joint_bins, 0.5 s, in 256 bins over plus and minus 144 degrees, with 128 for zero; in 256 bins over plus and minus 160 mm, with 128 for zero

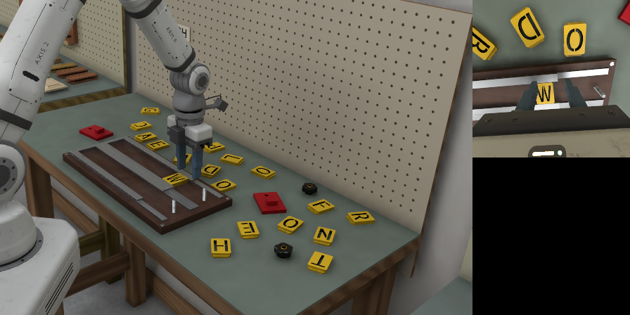R joints 37 28 116 0 35 5, 433 -286 53, 1 -1 -100, -68 -73 0, 47. Torso joints 499. Base. Camera -721 -470 651, 90 6 -43, 9 -99 6

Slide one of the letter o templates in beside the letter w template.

132 134 119 128 131 124 111 128 128 128 128
